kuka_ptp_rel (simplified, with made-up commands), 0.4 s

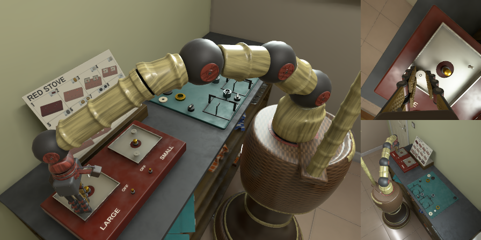R joints -38 53 14 49 0 63 13, 659 493 102, 0 0 -100, 43 -90 0, 22. Torso joints 257. Base. Camera 234 768 816, 24 -70 -67, -95 -31 -2

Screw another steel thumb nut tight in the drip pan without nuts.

PTP_REL {A1 0.06, A2 0.01, A3 0.02, A4 -0.02, A5 0.15, A6 0.06, A7 48.32}
GRIP(10.4)
